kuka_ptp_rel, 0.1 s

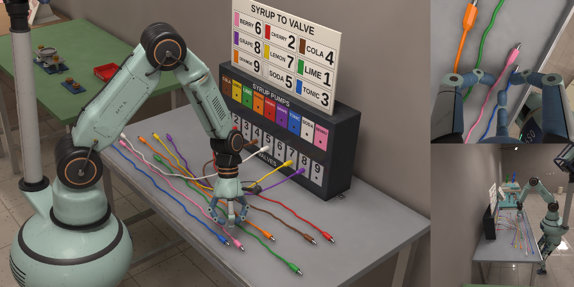R joints 20 30 122 144 -33 16, 330 -215 38, -19 -30 -93, -98 8 17, 28, tips 0 -22 132, 19 11 132, -19 11 132. Torso joints 305. Base. Camera -477 -1204 1101, 52 68 -52, 79 -61 0

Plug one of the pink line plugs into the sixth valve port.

PTP_REL {A1 -0.21, A2 -0.24, A3 0.95, A4 -0.70, A5 1.51, A6 -1.93}
GRIP(19.9)
